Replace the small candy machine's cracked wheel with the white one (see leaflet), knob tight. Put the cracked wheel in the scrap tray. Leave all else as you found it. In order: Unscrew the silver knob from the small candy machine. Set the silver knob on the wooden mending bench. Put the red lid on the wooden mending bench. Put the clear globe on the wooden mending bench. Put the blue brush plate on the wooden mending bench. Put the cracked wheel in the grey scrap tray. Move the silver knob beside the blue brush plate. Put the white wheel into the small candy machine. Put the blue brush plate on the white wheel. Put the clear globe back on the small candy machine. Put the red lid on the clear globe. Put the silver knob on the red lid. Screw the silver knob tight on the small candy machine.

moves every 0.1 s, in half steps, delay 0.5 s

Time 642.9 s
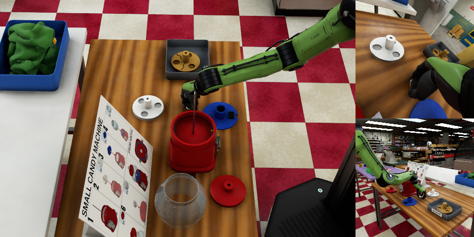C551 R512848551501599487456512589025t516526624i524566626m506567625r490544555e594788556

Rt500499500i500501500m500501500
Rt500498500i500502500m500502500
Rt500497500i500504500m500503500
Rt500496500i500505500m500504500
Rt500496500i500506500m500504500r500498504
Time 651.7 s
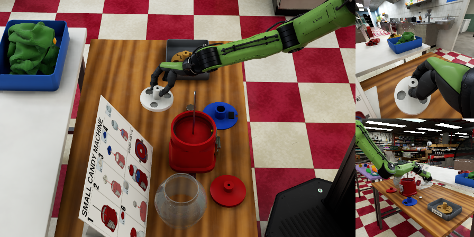C551 R484814541454582465439500579021t515528624i523564625m507564625r490543556e592772561

R500456500e500458500
R500456500t502513497m499493498e501458501
R500460500e500458500
R500468500e500460497
R501482499e501476499
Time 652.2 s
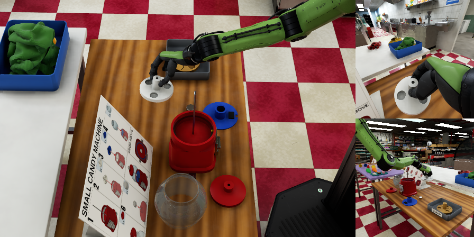C551 R484801541455582465439500579021t515528624i523564625m507564625r490543556e592760561

Re501492499
hold
hold
R500498500
hold
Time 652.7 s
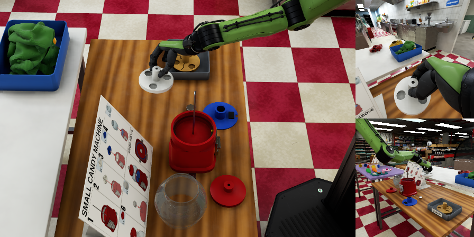C551 R484792541455582465438500579021t516528624i523565625m506564625r490543556e592748561

R504490496
R511476486
R519458474
R530440462
R536428454500498500500
R538424451
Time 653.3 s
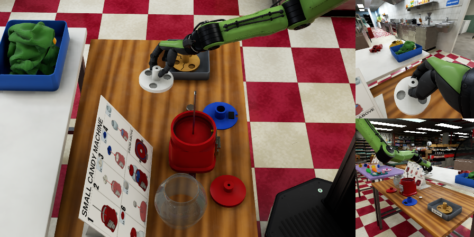C551 R484791541455582465438500579021t516528624i523565625m506564625r490543556e592748561

R541426448500496500500
R541426445500494500500
R542432441500490500500
R548438435500486500500
R551448432500482500500
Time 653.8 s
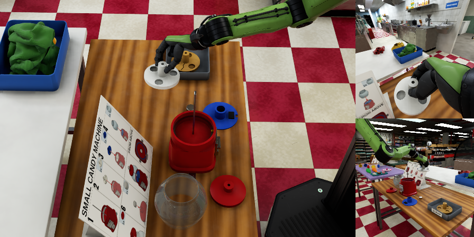C551 R489780535455582465438500579021t516528624i523565625m506564625r490543556e595747563

R552458428500478500500
R548480435499478499500
R537510450499480499500
R525532465500482500500
R512536484500488500500t500513496
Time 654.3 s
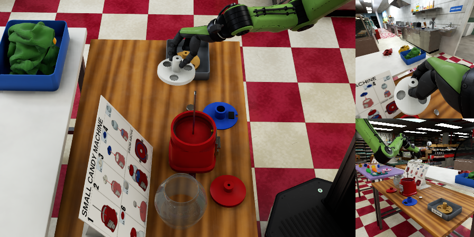C551 R502759519457582462433499574021t516528624i523565625m506564625r490543556e595749560

R504530496
hold
hold
hold
hold
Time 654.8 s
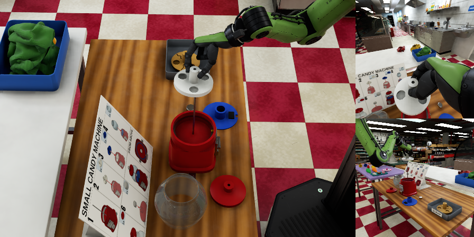C551 R513757504465582454420499560021t516528624i523565625m506564625r490543556e601755552

hold
R499502499504498498500
R500504497508494497500
R500506497510492496500
R500508497511492494500
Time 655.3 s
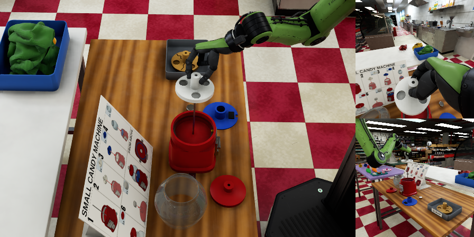C551 R514761504466582453419500558021t515528624i523565625m506564625r490543556e603756552

R500510497510492496500
R501510499
R501510501
R501510501500498500500
R500510500
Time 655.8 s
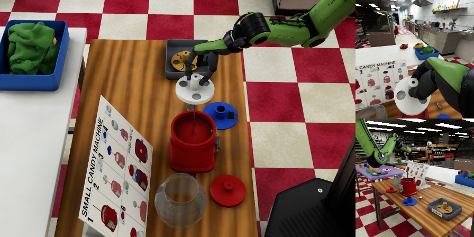C551 R514762503470585457417498555021t515528624i523565625m506564625r490543556e603756551

R501508499
hold
R500500500
hold
hold
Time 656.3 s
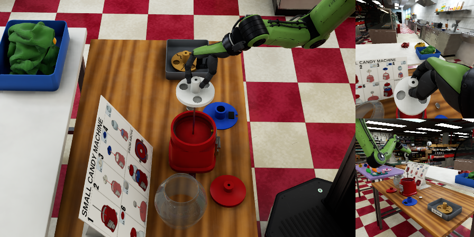C551 R514765503473587459415498552021t515528624i523565625m506564625r490543556e603756550

R500514500500498500500
R500536500500496500500
R500558500500492500500
R500574500500490500500
R500582500500492500500
R500584500499492501500
R500584500499492501500
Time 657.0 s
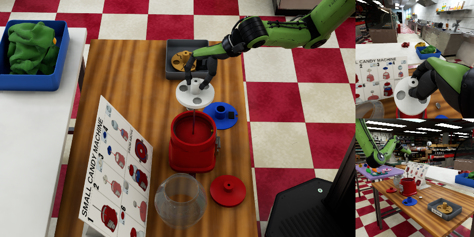C551 R514766503473587459414498552021t515528624i523565625m506564625r490543556e604757550

R501584501500492500500
R500578500500494500500
R499568501500494500500t502512497m500493497
R499554501
R500540500500498500500
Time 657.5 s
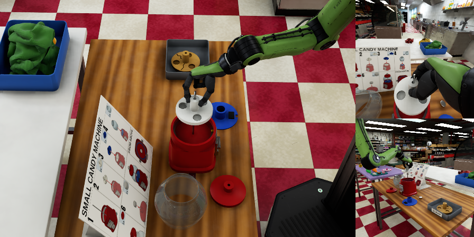C551 R514787503476587457410498545021t515528624i523565625m506564625r490543556e611758550

R500532500500498500500
R500528500
R500518500
hold
R500500500
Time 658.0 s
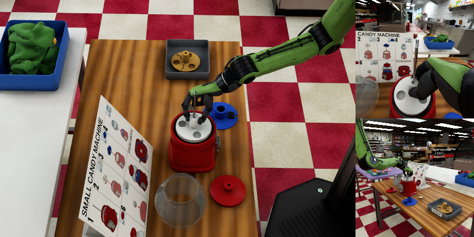C551 R514808503479587456408498539021t515528624i523565625m506564625r490543556e614760546

hold
Rt500511497
Rt500505499i500497499m500497499
Rt500499500i500501500m500501500
Rt500498500i500502500m500502500
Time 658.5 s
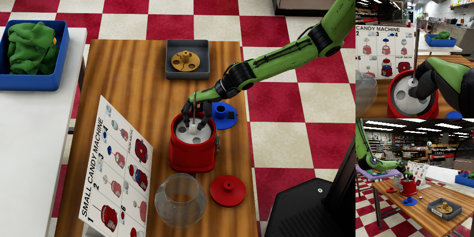C551 R514814503479587455408498538021t515528624i523565625m506564625r490543556e614760545

Rt500498500i500503500m500503500
Rt500497500i500504500m500504500
Rt500497500
Ri500503500m500504500r500499504
Rr500499505
R504486507t500494500i500506500m500507500r500499506
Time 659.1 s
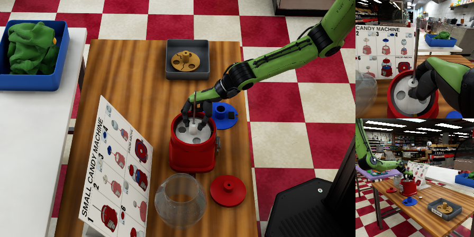C551 R514814503479587455408498538025t515526624i524566625m506565625r490543556e614760545

R510466518500504500500r500499505
R518448534500508500500r500499505
R527438550499510501500t500499500r500499504
R536470564497510503500t500494500i500507500m501507500
R543524571494504503500
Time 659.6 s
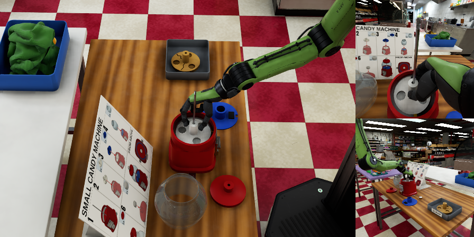C551 R514814503479587455408498538033t515523624i524571625m506571625r490542560e614760545

R546560571493500502500
R544570570493498502500m500501500
R543572568493496502500
R541572567494496503500
R541572567494496503500
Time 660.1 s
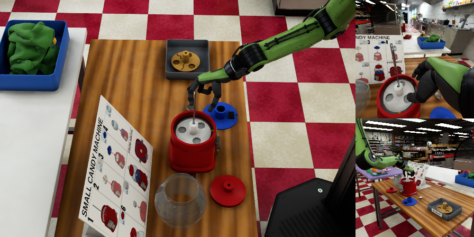C551 R521804516475586456411497545049t515515624i524579625m506579625r490540566e619756559

R540568565494498503500
R532560550496500502500
R521552533497502500500
R510550518499504501500
R504550510500504500500
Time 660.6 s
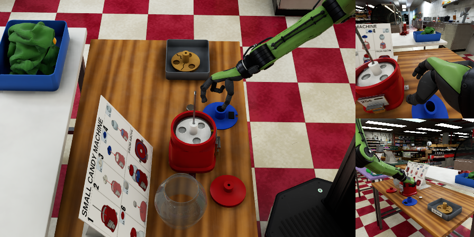C551 R532821533475583450410498543055t515512624i524582625m506582625r490540566e628749571

R501544501500504500500
R500538500500504500500
R500526500
hold
hold
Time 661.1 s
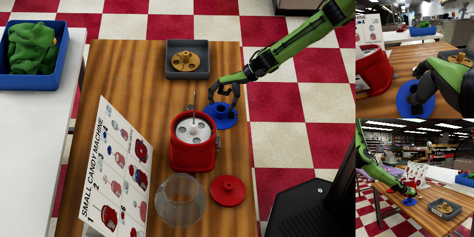C551 R540839546473580447410498543055t515512624i524582625m506582625r490540566e628751569

R500500500
Rt500502500i500498500m500498500
Rt500511500i500490500m500490500
Rt500513500i500488500m500488500
Rt500511500i500488500m500488500
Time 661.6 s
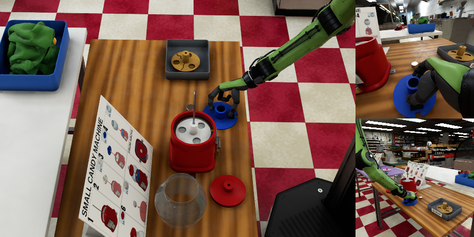C551 R540846546472580447411498545055t515512624i524582625m506582625r490540566e624754562

Rt500502500i500489500m500495500
Rt501503499i499500500m500498499
Rt501511498i499500499m500497498r500500497
Rt502517497i499499499m500496498
Rt501514497i500496499r500500497
Rt501514497i499492498m499491497r500500497
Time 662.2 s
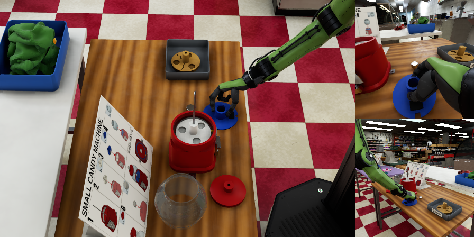C551 R540846546472580447411498545037t515520625i524571626m507572626r490540566e624755562

hold
Rr500500497
Rm500492498r500501497
hold
Rt501515497i500493499r500501497
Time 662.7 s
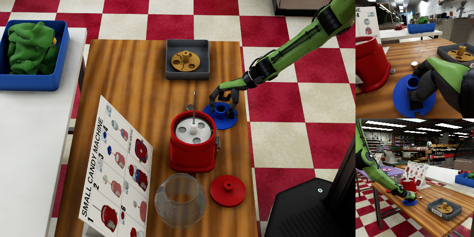C551 R540846546472580448411498545036t515522624i524573625m507573625r490540563e624755562

hold
R500500503
Rt500515497r500501499
R500498500
hold
hold
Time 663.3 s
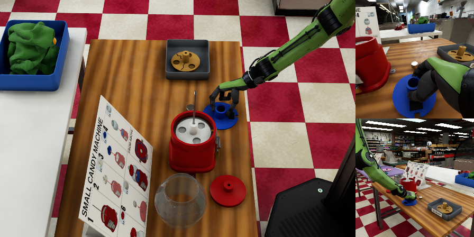C551 R540846546472580447411498545035t515521624i524572625m506572625r490542557e624755562

R499478501500498500500
R499452501500496500500
R496428496500494500500
R494408489500492500500
R491398483500492500500
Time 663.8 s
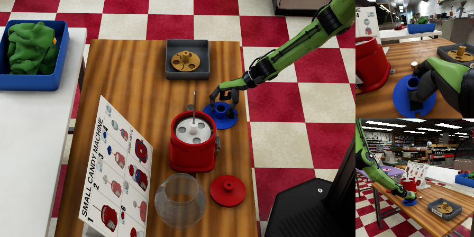C551 R540845546472580447411498545035t514521624i524572625m506572625r490543556e624754562

R488398478500492500500
R485398475500494500500
R485398475499496499500
R485398475500498497500
R487400476501504496500
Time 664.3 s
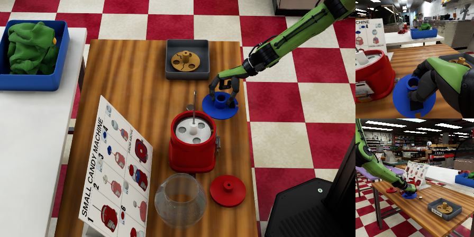C551 R539828545475581447409498541035t514521624i524571625m506572625r490543556e629748574

R488412478504518493500t502515497r500501500
R492426479504530493500
R494432480503534494500
R494434480501534499500
R488424472501530501500
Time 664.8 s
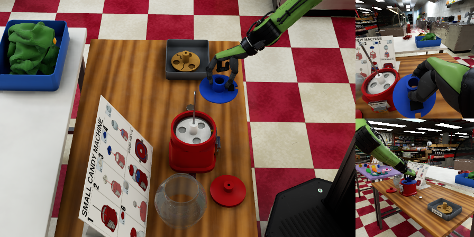C551 R535800538478582446407500538035t514521624i524571625m506572625r490543556e625732591

R481416462500524506500
R470420450499512507500
R460430437497502509500
R453446428499494507500
R449464421499488504500
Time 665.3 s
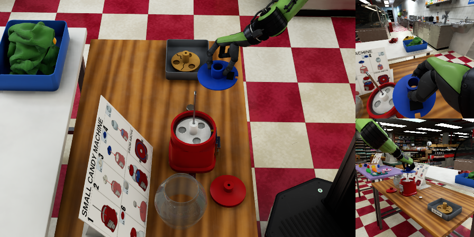C551 R532779533468584456422503562035t514521624i524572625m506572625r490544556e617727594

R450486422499484501500
R456508430499482501500
R472538457499484501500
R488564483500486500500
R499580499500488500500
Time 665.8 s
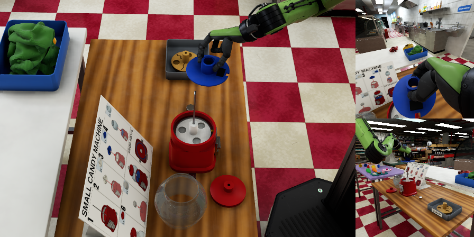C551 R522760517460581457425499566035t514521624i524572625m506572625r490544556e610745574

R500586503499490501500
R500588503499492501500
R499588501500492500500
R500586503500492500500
R501580501500494500500
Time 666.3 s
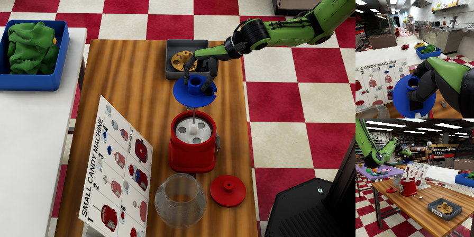C551 R513770503467581451416499555035t515521624i524572625m506572625r490544556e607756554

R501564501500496500500
R500542503500498500500
R500522500500498500500
hold
hold
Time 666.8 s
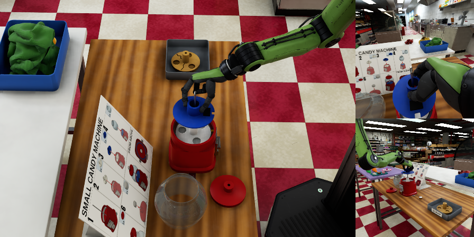C551 R513794504471581448412499547035t515521624i524572625m506572625r490544556e615758552

hold
hold
hold
R500504500
R501508499
R503510497501498499500
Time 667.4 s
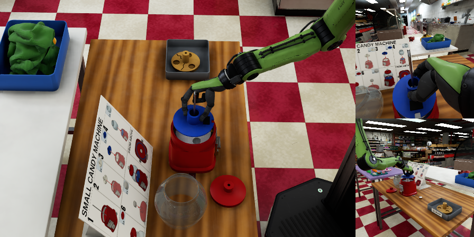C551 R514802504472580448411499546035t515521624i524572625m506572625r490544556e616759550

R501510499
R500510500
R500510500
R500512500
R500514500
R499512499
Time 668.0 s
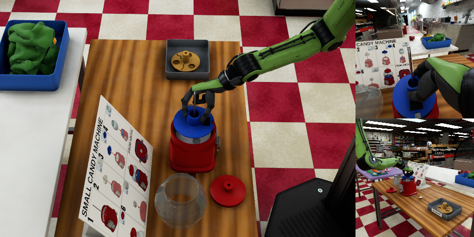C551 R514803504473581448411499545035t515521624i524572625m506572625r490544556e616759550

R500510500
R500510500
R500510500500498500500
R499506499
R499506499500500500500
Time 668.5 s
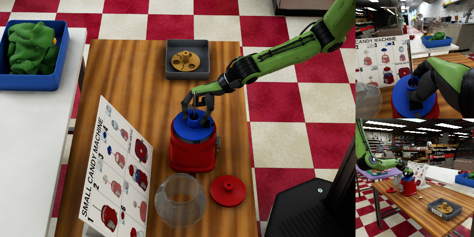C551 R514807504473581448411499545035t515521624i524572625m506572625r490544556e616759549

R501504499
R504502498
R504502501
R503502503
R499502504
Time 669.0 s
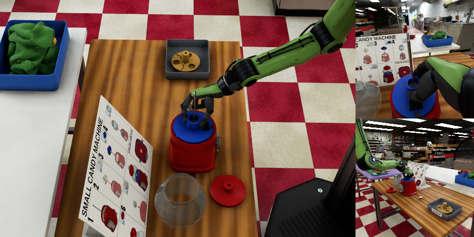C551 R513809503473581448410499544035t515521624i524572625m506572625r490544556e616760548

R497502503
R497502500
R497504497
R500506497
R503510500500498500500
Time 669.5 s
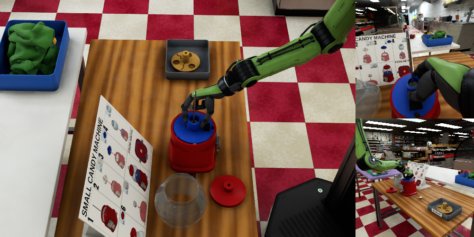C551 R514810504473581448410499544035t515521624i524572625m506572625r490544556e616760548

R501512501
R501510501
R499508501
R499508501t500515497i498492499m500493499
hold
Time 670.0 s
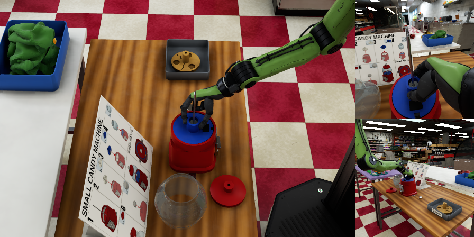C551 R513812503473581448410499544035t515521624i524572625m506572625r490544556e615760547

hold
hold
Rt500511498i500495499m500496499
Rt500503500i500499500m500499500
Rt500499500i500501500m500501500
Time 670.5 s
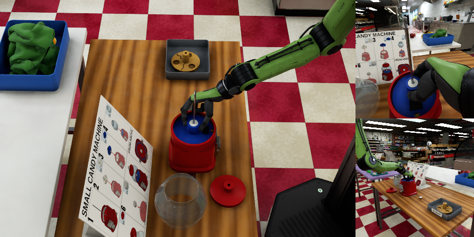C551 R513814504473581448410499544035t515521624i523571625m506572626r490544556e615760546

Rt500498500i500503500m500503500
Rt500497500i500504500m500504500
Rt500496500i500505500m500505500
Ri500504500m500504500r500498504
Rt500499500r500499505
Rr500499505
Rr500499505
R501496501500500500500t500496500i500504500m500504500r500499504
R507480513500502500500i500505500r500498504
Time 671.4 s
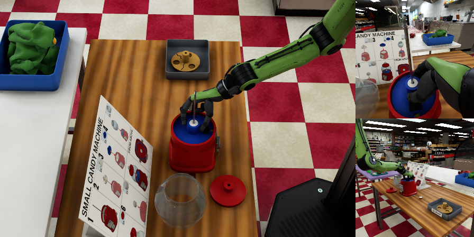C551 R513814504473581448410499544045t515516625i523576626m506577626r490544556e615760546

R515460525500504500500
R526440536500506500500
R542430537501504499500t501496500i500504500m500504500
R564436520507496496500t501488500i500512500m500513500
R583450497511488494500t500480499i500520499m500520499
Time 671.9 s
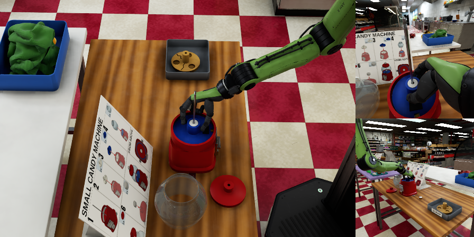C551 R514813504473581448410499544051t515514625i523580626m506580626r490541564e615760547

R594462476513482495500t500480498i500519498m500520499
R592472461514476494500
R582476440515472495500
R566480422517470494500
R539486404515470493500
